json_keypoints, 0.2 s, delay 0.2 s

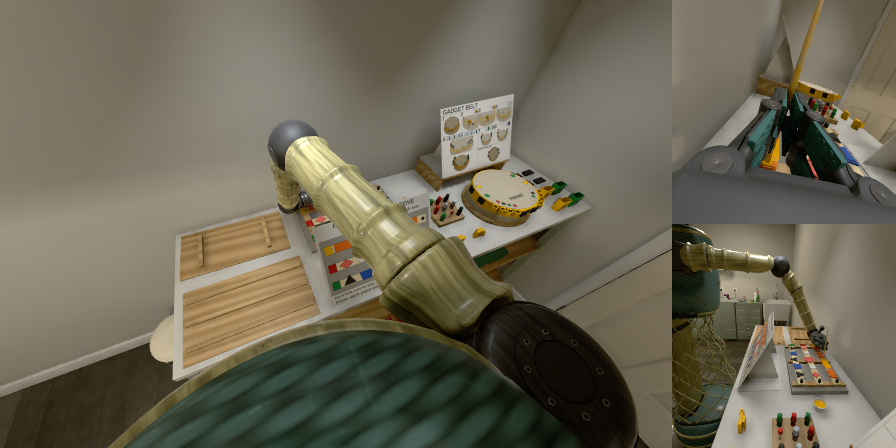R 824 -412 127, -8 -99 7, -100 8 0, 7. Base. Head -27 50. Camera 119 -35 821, 58 -29 -76, -45 -89 0
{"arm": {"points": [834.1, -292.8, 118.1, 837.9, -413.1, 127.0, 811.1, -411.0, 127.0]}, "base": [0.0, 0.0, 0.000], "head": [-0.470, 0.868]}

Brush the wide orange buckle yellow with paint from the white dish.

{"arm": {"points": [842.9, -292.3, 117.2, 842.8, -412.4, 125.7, 822.9, -410.7, 125.8]}, "base": [0.1, 0.0, 0.000]}
